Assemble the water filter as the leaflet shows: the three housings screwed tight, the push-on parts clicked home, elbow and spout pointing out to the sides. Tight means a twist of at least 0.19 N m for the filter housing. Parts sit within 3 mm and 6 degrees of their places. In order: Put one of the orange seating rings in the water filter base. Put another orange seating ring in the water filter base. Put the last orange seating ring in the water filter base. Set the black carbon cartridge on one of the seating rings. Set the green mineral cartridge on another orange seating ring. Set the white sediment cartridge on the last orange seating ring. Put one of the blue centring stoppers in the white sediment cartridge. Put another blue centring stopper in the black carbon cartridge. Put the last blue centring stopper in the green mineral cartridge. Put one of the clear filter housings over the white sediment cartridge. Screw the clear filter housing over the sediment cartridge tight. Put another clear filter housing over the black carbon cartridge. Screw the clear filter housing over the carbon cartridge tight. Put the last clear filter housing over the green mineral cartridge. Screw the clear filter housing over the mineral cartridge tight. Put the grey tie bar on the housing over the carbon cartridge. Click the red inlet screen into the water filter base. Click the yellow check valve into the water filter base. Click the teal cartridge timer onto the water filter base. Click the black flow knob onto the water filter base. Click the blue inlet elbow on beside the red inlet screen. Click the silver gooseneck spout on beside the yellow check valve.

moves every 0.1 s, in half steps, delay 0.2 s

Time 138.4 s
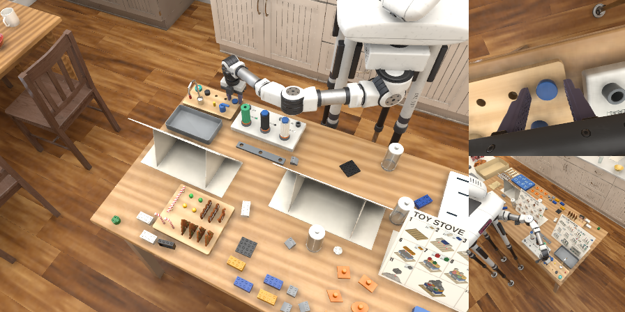C556 R475851565500600500589500453048e535781499

R500500500500500500460
R500500500500500500460
R500500500500500500460
hold
R500500500500500500460
hold
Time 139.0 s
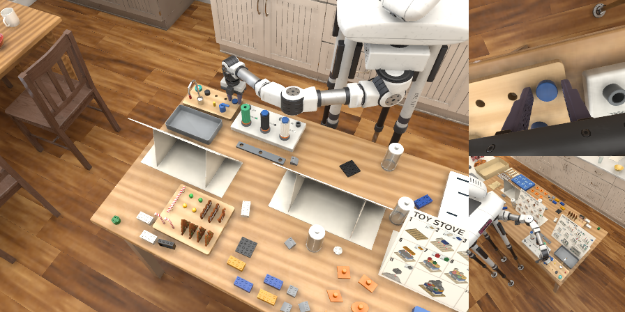C556 R475851565500600500589500453034e535781499

hold
hold
R500480500
R501456498
R503432489
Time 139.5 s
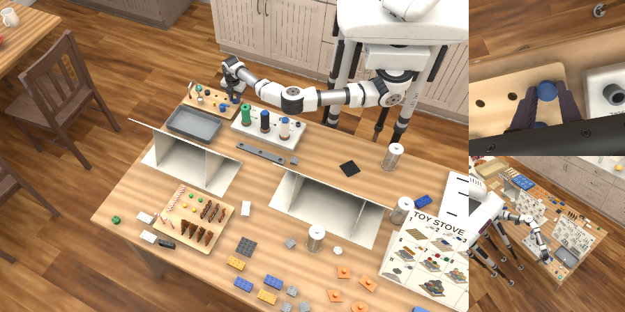C556 R475851565500600500589500453028e535781499

R509420476
R515410458
R521410446
R524416434
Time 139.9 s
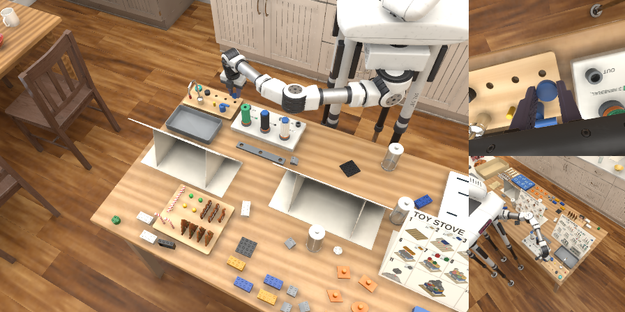C556 R476837562500600500588500453028e536775495

R526424428
R528430423
R529436419
R531450413
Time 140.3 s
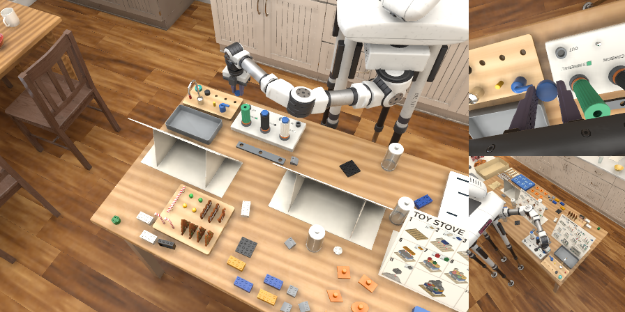C556 R482818546499600500589501453028e542763478

R529470417
R520504441
R511528470
R505528491
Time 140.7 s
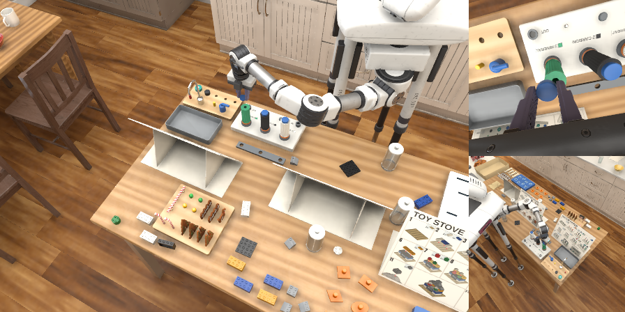C556 R487811531499600500589501454028e548759466

hold
hold
hold
R500508500
R500516500
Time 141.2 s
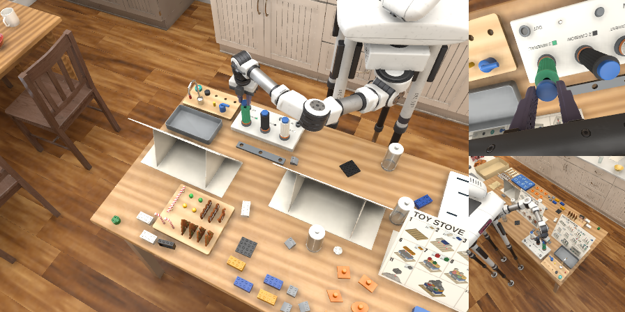C556 R488815529500600500589500454028e549761462

R500522500
R500524500
R500522500
R500516500
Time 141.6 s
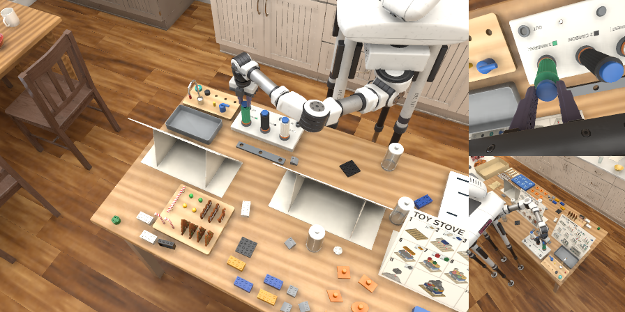C556 R488818529500600500589500454028e549763462

R500508500
hold
hold
R500502500500500500517
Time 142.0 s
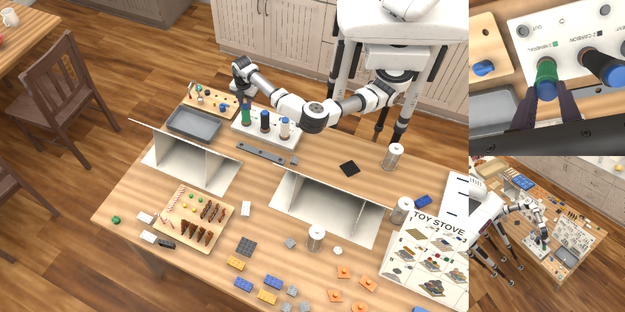C556 R488821529499600500589501454028e549764462

hold
hold
hold
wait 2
R500500500
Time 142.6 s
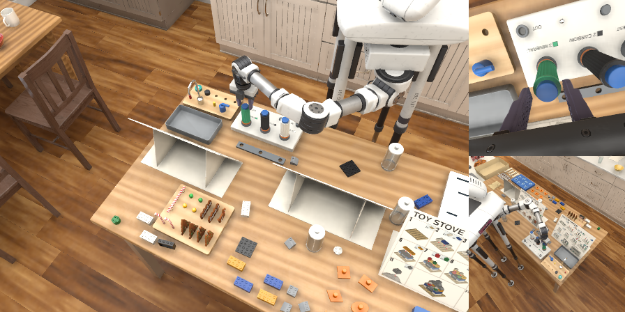C556 R488821529500600500589500454045e549764462

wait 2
R504480495500500500529
R510460486500498500500
R532452464500496500500
R552456440500494500500
R565462424501490498500
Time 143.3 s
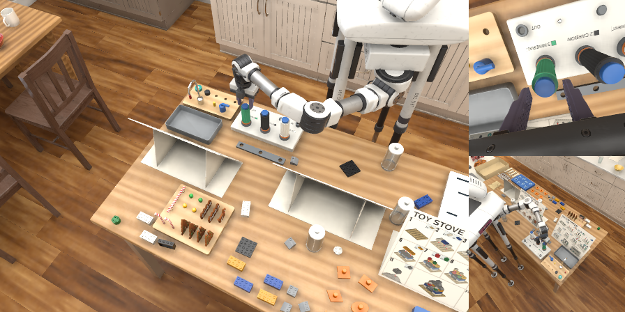C556 R490816527499600500589501454049e552760459

R571468419499488498500
R575476418499484498500
R575478418500482500500
R576480416501478498500
